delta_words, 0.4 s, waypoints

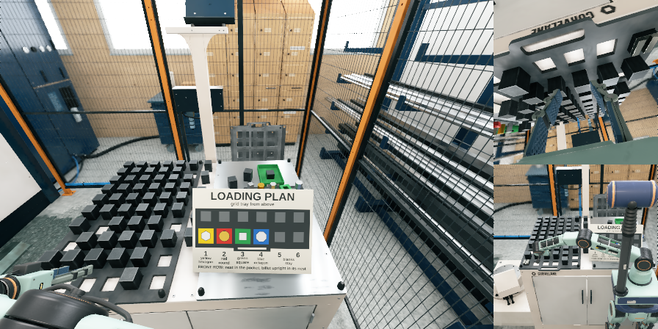R -533 605 333, -2 75 67, -100 1 -4, 63. Base. Camera 708, 0 54 84, 100 0 0

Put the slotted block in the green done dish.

B500514500
